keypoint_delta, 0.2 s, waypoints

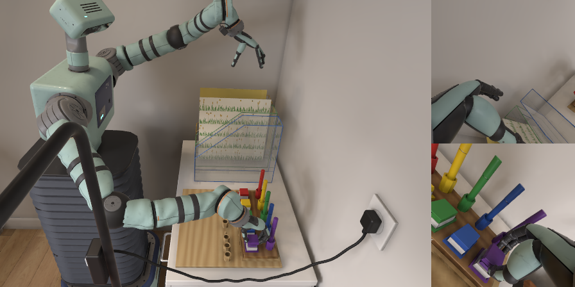R 155 733 596, 4 100 0, 100 -4 3, 27, tips 12 19 104, 20 58 105, 6 59 105. L 128 310 1005, 0 100 0, -100 0 -3, 81, tips 13 10 103, 18 -89 104, 3 -90 105. Camera 799, 3 54 84, 100 -5 0

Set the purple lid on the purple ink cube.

R498510500512499499483501497t501512497i499494499m500494498 L500500500
